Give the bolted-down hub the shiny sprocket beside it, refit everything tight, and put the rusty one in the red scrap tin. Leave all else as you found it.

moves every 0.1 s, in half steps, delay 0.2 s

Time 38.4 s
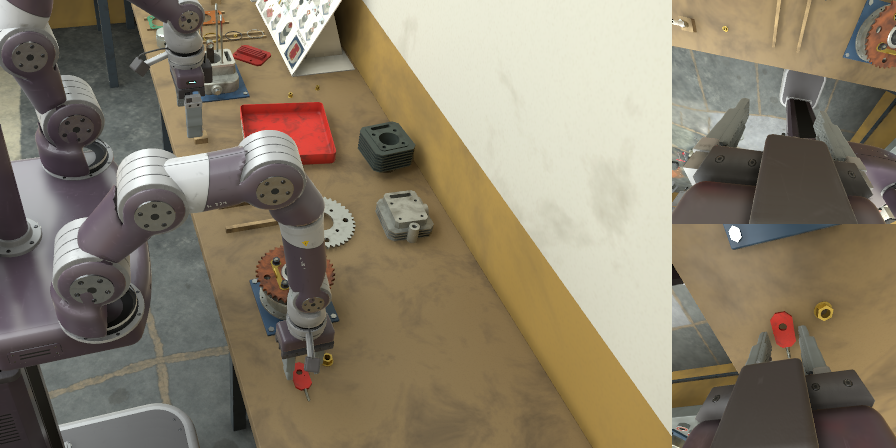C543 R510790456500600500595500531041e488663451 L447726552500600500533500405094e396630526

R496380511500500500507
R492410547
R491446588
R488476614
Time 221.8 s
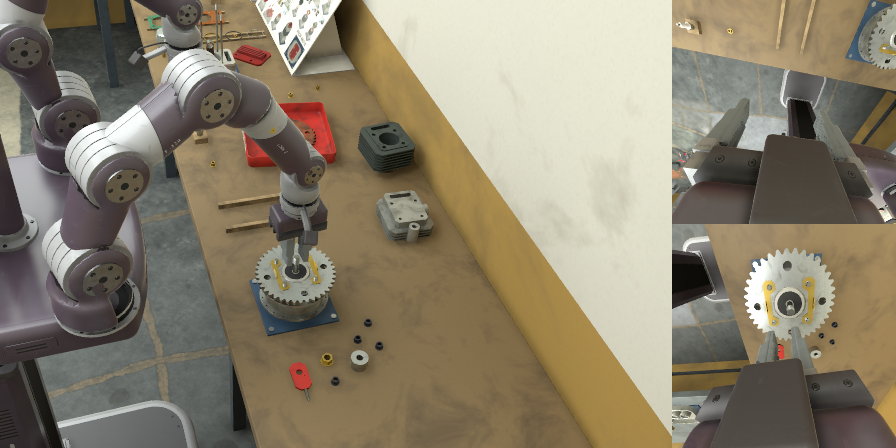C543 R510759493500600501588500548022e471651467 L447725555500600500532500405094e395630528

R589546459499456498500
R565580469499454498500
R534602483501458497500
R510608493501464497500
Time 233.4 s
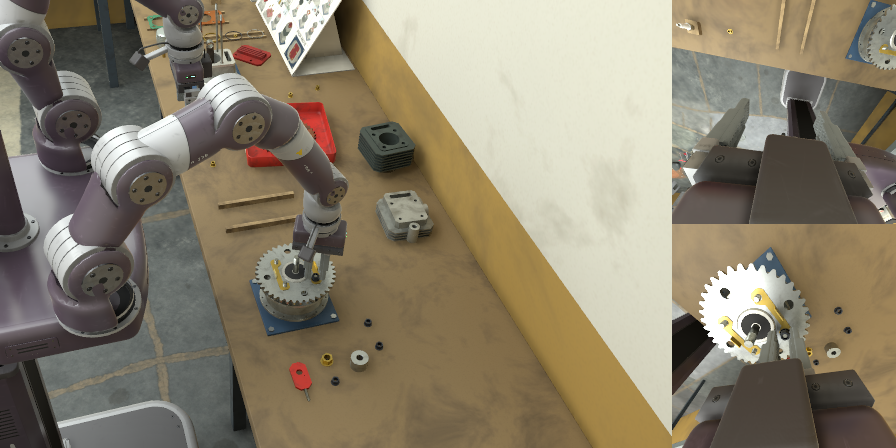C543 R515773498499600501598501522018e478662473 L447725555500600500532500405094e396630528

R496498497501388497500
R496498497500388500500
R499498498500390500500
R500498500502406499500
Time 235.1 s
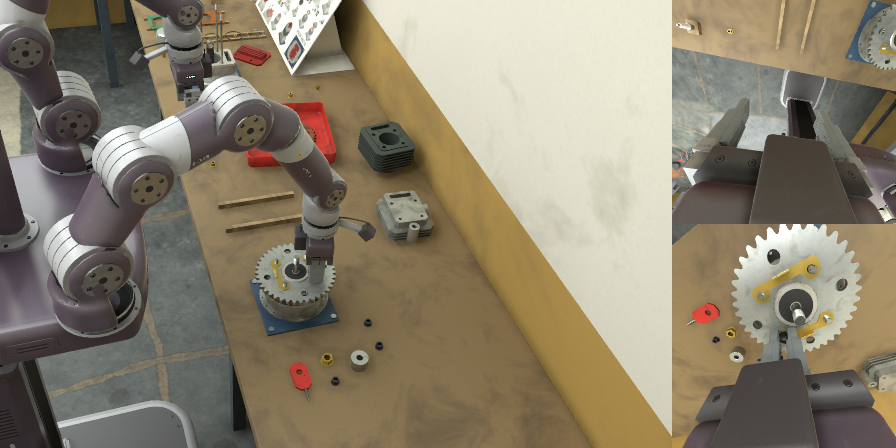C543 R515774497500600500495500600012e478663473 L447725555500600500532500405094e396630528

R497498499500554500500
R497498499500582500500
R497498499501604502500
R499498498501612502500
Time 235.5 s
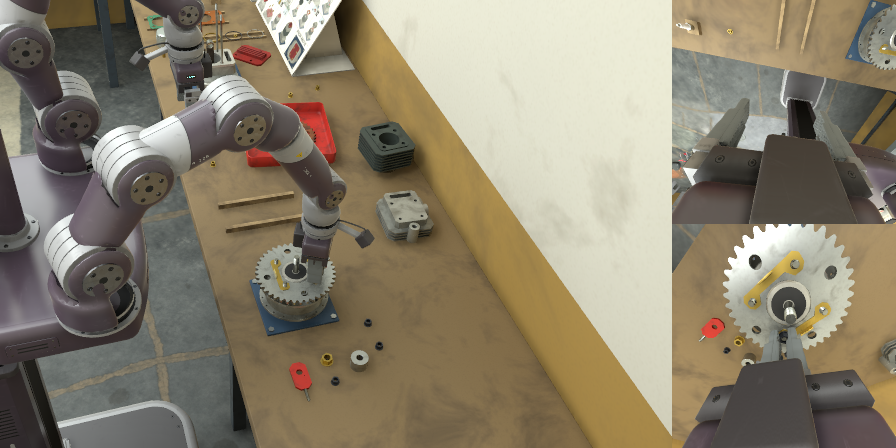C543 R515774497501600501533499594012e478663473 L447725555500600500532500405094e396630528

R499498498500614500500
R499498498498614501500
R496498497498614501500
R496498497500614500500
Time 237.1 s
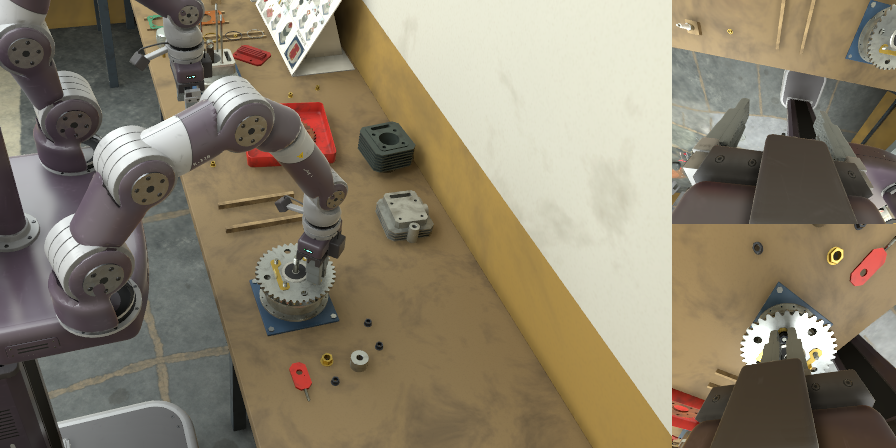C543 R515775497500600501438501421012e478663473 L447725555500600500532500405094e395630528

R496500500501614502500
R496500500500614500500
R496500500500610500500
R497500499501590502500
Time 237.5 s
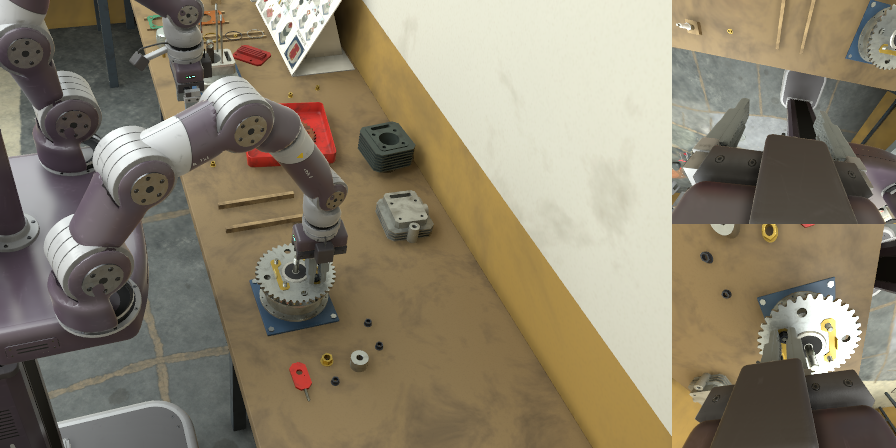C543 R515775497501600501400501496012e478663473 L447725555500600500532500405094e395630528

R497498499501564502510
R497498499500534500506
R497498499500510500500
hold
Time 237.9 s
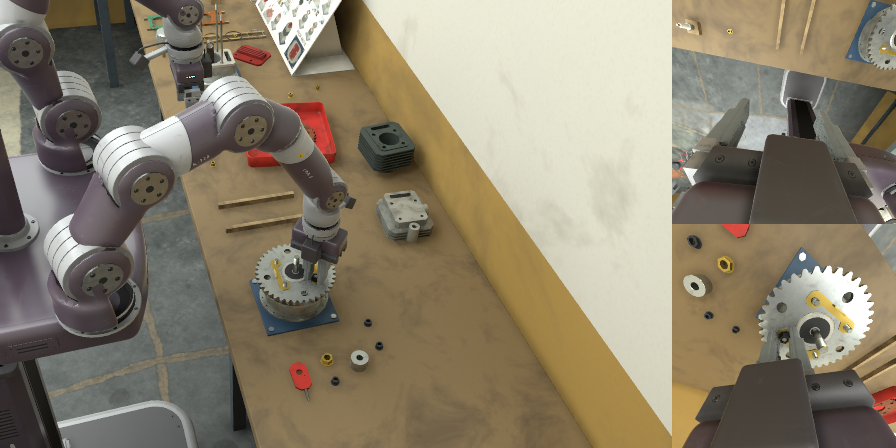C543 R515775497500600501411500545018e478663473 L447725555500600500532500405094e396630528

hold
R499492498
R497486499500494500500
R497488499500472500500
R497494499500444500500
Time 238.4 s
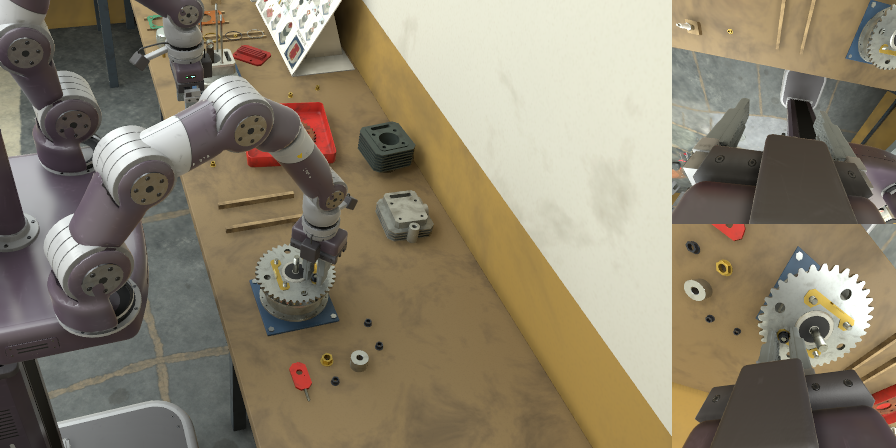C543 R515774497500600501411500545018e478662473 L447725555500600500532500405094e396630528

R499498498500416500500
R499500498500396500500
R499500498500388500500
R497498499502388499500
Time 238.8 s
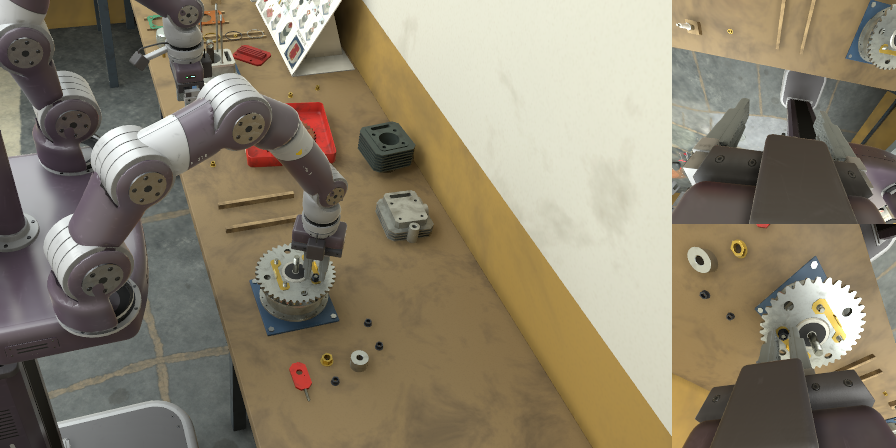C543 R515773497500600501400500497018e478662473 L447725555500600500532500405094e396630528

R497498499502388499500
R499498498500386500500
R499498498500386500500
R497498499500388500500
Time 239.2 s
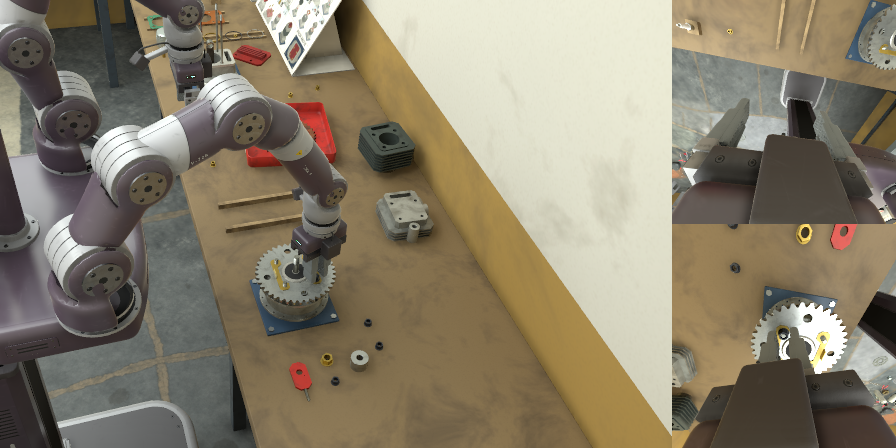C543 R515773497500600501437501422018e478662473 L447725555500600500532500405094e396630528

R497498499500388500500
R499498498500388500500
R499498498502388499500
R499498498502388499500
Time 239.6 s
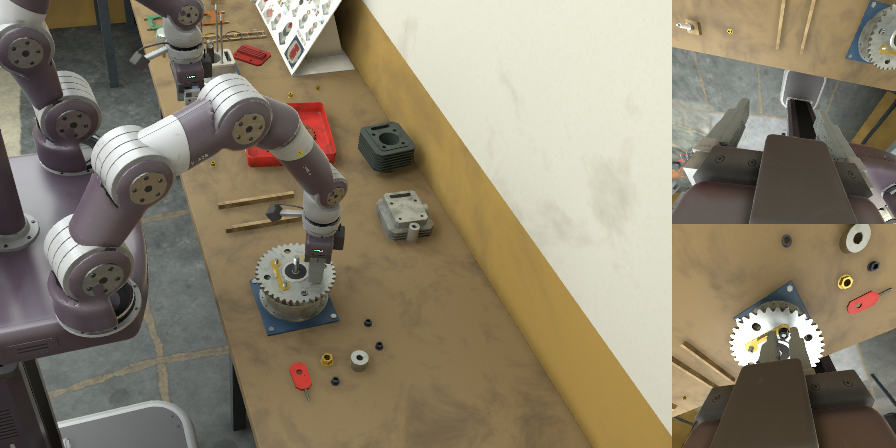C543 R515773497500600500528500404018e478662473 L447725555500600500532500405094e396630528

R497498499499386498500
R497500499499386498500
R497500499500388500500
R499498498500388500500
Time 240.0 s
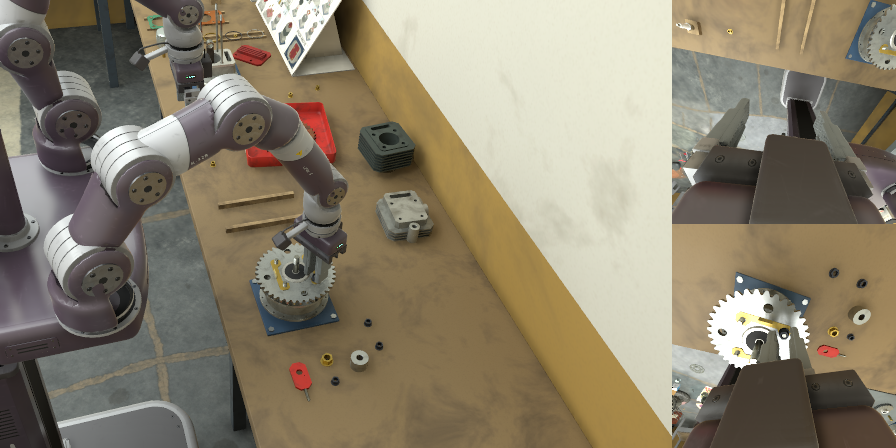C543 R515773497500600501591500459018e478662473 L447725555500600500532500405094e396630528

R499498498500388500500
R499498498500388500500
R497498499502388499500
R497498499502386499500
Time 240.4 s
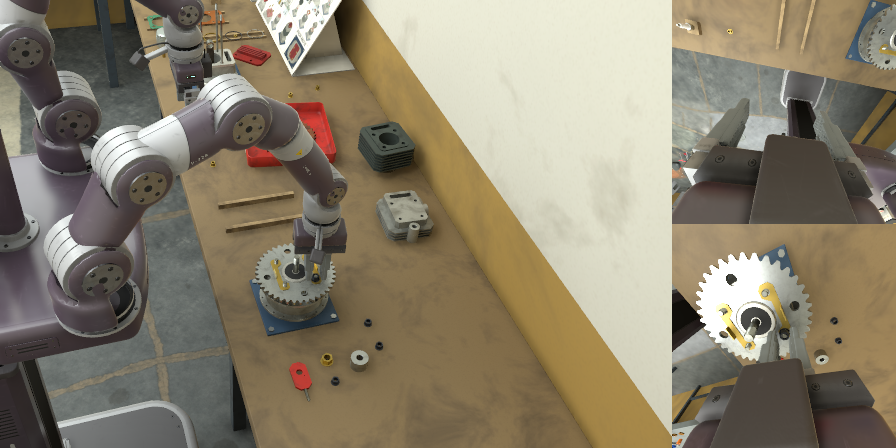C543 R515773497500600500595500532018e478662473 L447725555500600500532500405094e396630528

R499498498499386498500
R499498498499392498500
R497498499500408500500
R497500499502430499500
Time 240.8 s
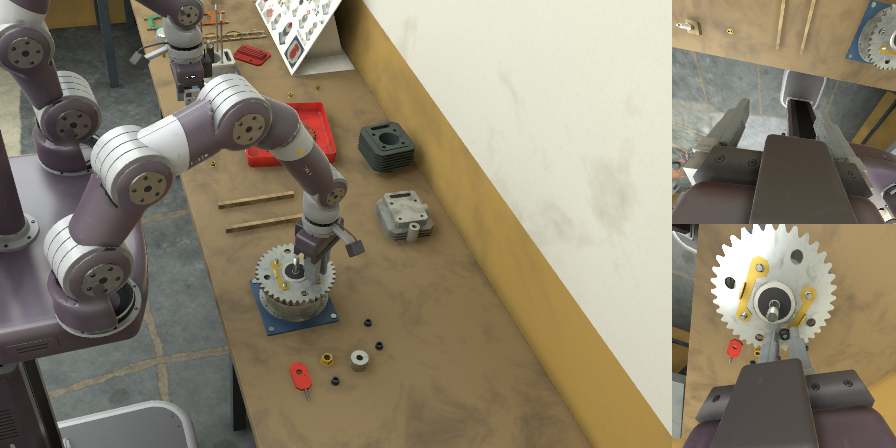C543 R515773497500600500537500593018e478662473 L447725555500600500532500405094e396630528

R499506498502462499500
R499510498500488500500
R497508499
R497502499500500500500
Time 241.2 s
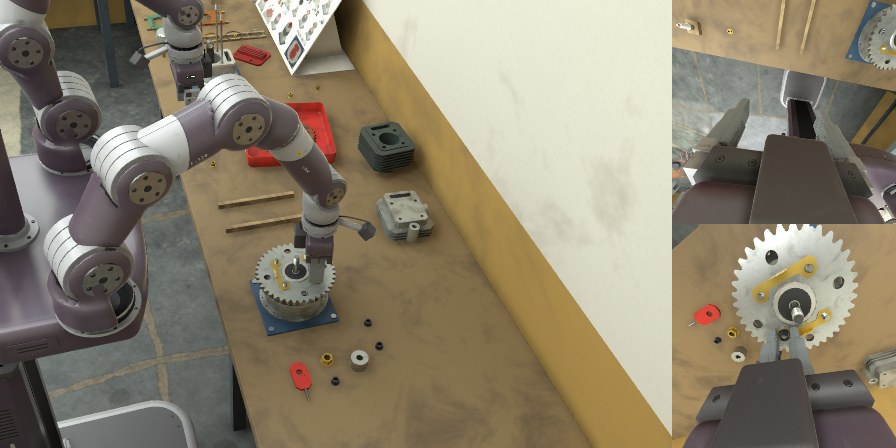C543 R515774497500600501495499600018e478663473 L447725555500600500532500405094e396630528

hold
hold
R499498498500500500482
hold
hold
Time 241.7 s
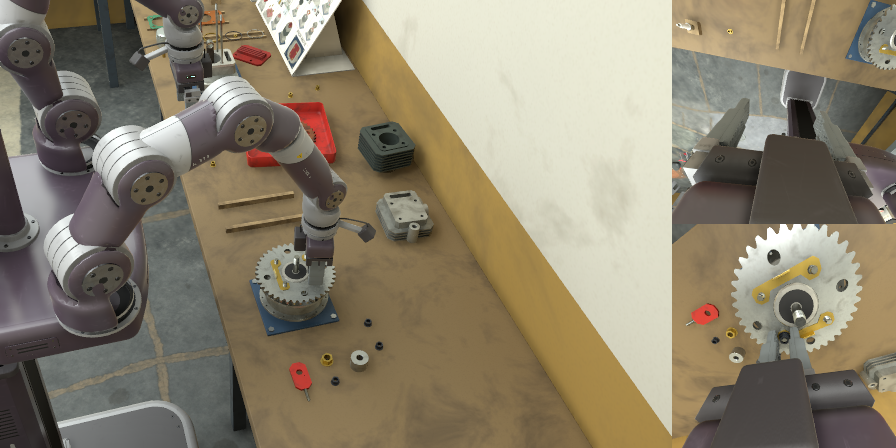C543 R515775497500600501495499600018e478663473 L447725555500600500532500405094e396630528

hold
R497498499500514500500
R497498499500538500500
R499498498500566500500
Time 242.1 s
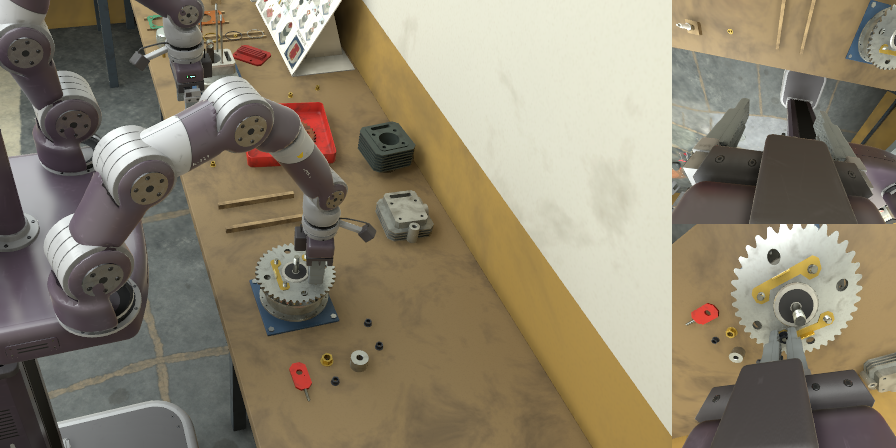C543 R515775497500600501499499600012e478663473 L447725555500600500532500405094e396630528

R499498498500590500500
R499498498500604500500
R499498498500610500500
R499498498500610500500
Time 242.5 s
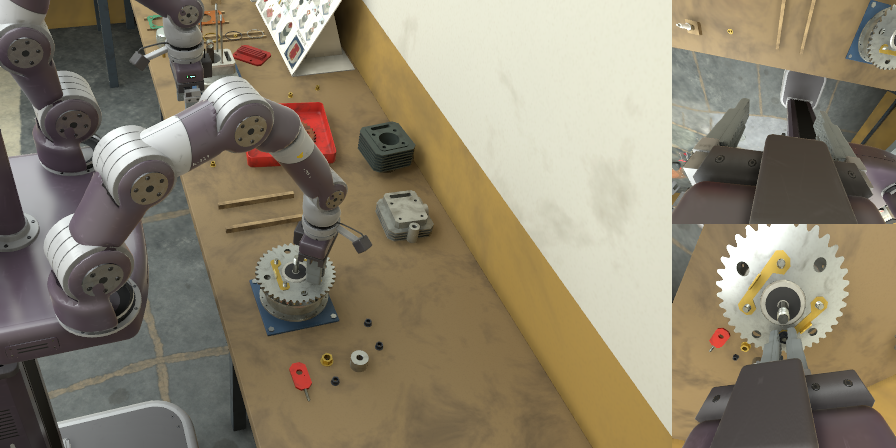C543 R515775498500600501549499587012e478663473 L447725555500600500532500405094e396630528

R498498496500610500500
R498498496500610500500
R498498496500610500500
R496498497500608500500
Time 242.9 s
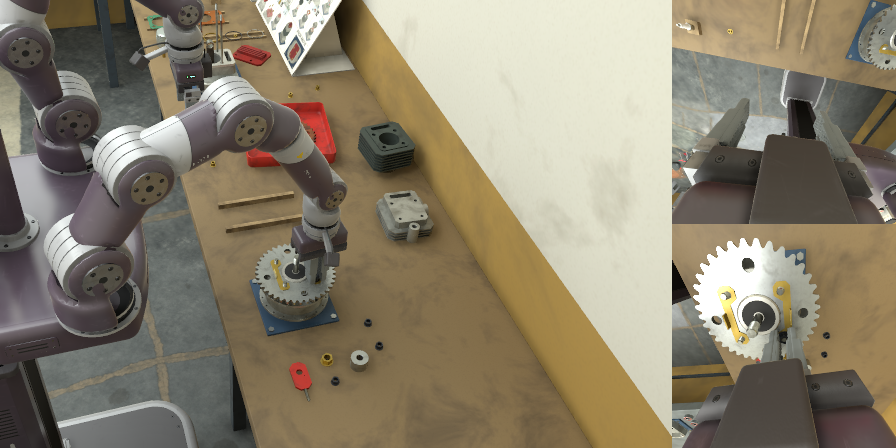C543 R515775498500600501598499521012e478663473 L447725555500600500532500405094e396630528

R496498497498610501500
R496498497498610501500
R496498497501610502500
R496498497501610502500
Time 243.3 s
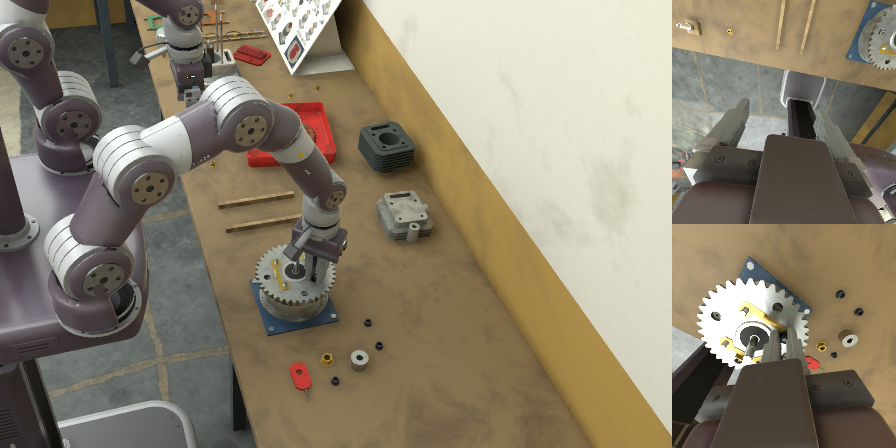C543 R515775498501600500581500442012e478663473 L447725555500600500532500405094e395630528

R496498497500610500500
R496498497500610500500
R496498497500608500500
R496498497501608502500
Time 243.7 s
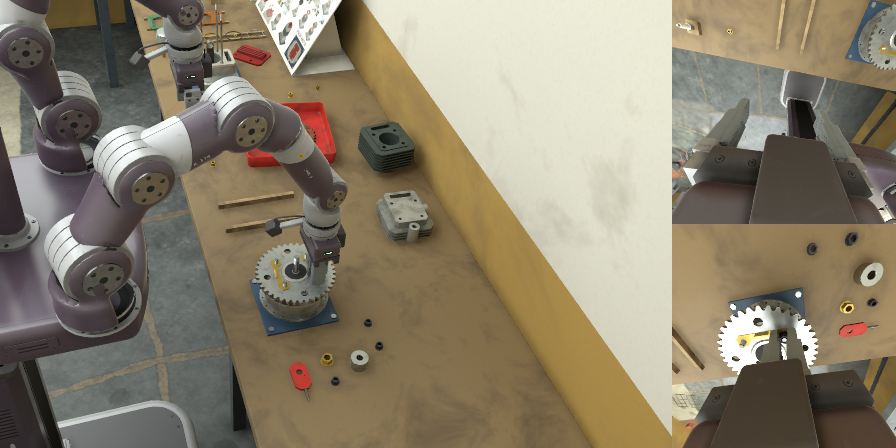C543 R515775497501600500511500401012e478663473 L447725555500600500532500405094e395630528

R496498500501610502500
R496498500500598500500
R497498499500574500500
R497498499500546500510
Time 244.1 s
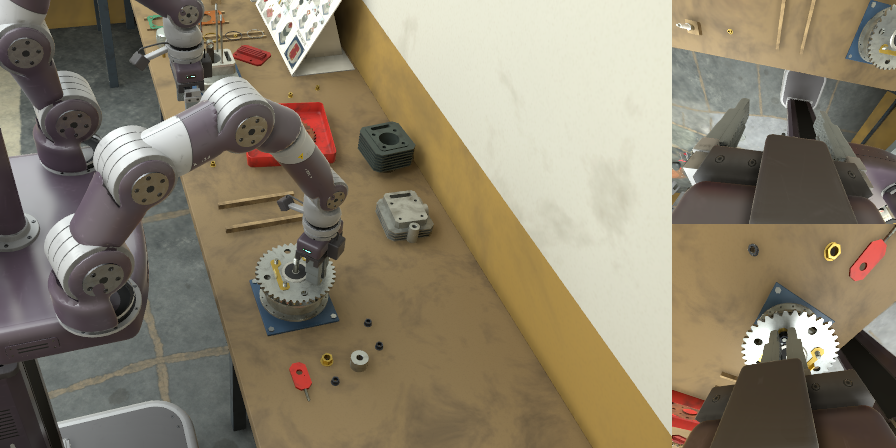C543 R515775497500600501429501430012e478663473 L447725555500600500532500405094e395630528

R497498499500520500506
hold
hold
R497494499
